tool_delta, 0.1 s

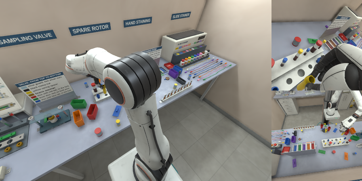R -236 525 576, 0 100 1, 55 0 84, 20, tips 31 51 177, 31 90 177, 6 95 178, -14 57 94, -31 55 84. Base. Head -32 45. Camera 702, 0 70 71, 100 0 0

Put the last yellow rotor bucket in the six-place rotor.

R454502480501499513486t501510497i499493498r500500500l500501500 B500500500
